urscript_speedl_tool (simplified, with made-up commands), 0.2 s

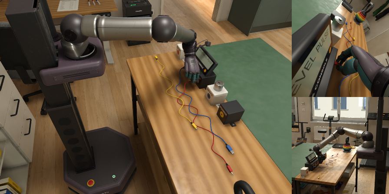R 266 767 886, 4 100 0, 14 0 -99, 5, tips 14 35 124, 24 55 125, 6 55 126, -10 43 56, -22 42 51. Base. Camera 816, 0 71 70, 100 -1 0

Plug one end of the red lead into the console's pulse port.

speedl(in_tool([0.000, 0.000, 0.000, 0.00, 0.00, 0.00]), a=5)
rq_move(255)
set_thumb([0.000, 0.000, 0.000])
set_index([0.000, 0.000, 0.000])
set_middle([0.000, 0.000, 0.000])
set_ring([0.000, 0.000, 0.000])
set_little([0.000, 0.000, 0.000])
set_base([0.000, 0.000, 0.00])
